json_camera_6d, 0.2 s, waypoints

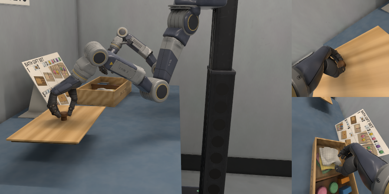R -210 -146 1743, -2 97 25, -70 17 -70, 32, tips 15 24 124, 21 70 126, 4 70 125, -12 71 122, -27 73 109. L -284 54 1056, -2 97 25, 99 0 10, 20, tips 15 -30 124, 20 -66 125, 3 -65 125, -13 -59 121, -28 -61 109. Base. Camera 475, 2 -97 -26
{"right": {"position": [-0.210, -0.146, 1.743], "rotation": [0.718, 0.186, -0.670, -0.695, 0.171, -0.698], "gripper": 0.032, "thumb": [0.015, 0.024, 0.124], "index": [0.021, 0.070, 0.126], "middle": [0.004, 0.070, 0.125], "ring": [-0.012, 0.071, 0.122], "little": [-0.027, 0.073, 0.109]}, "left": {"position": [-0.284, 0.054, 1.056], "rotation": [-0.102, -0.254, 0.962, 0.995, -0.003, 0.104], "gripper": 0.020, "thumb": [0.015, -0.030, 0.124], "index": [0.020, -0.066, 0.125], "middle": [0.003, -0.065, 0.125], "ring": [-0.013, -0.059, 0.121], "little": [-0.028, -0.061, 0.109]}, "base": [0.000, 0.000, 0.000]}

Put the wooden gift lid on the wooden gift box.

{"right": {"position": [-0.210, -0.146, 1.743], "rotation": [0.719, 0.186, -0.670, -0.695, 0.171, -0.698], "gripper": 0.031, "thumb": [0.015, 0.024, 0.124], "index": [0.021, 0.070, 0.126], "middle": [0.004, 0.070, 0.125], "ring": [-0.012, 0.071, 0.122], "little": [-0.027, 0.073, 0.109]}, "left": {"position": [-0.282, 0.046, 1.056], "rotation": [-0.102, -0.255, 0.962, 0.995, -0.004, 0.104], "gripper": 0.005, "thumb": [0.020, -0.068, 0.105], "index": [0.020, -0.041, 0.116], "middle": [0.004, -0.053, 0.120], "ring": [-0.013, -0.059, 0.122], "little": [-0.028, -0.061, 0.109]}, "base": [0.000, 0.000, 0.000]}
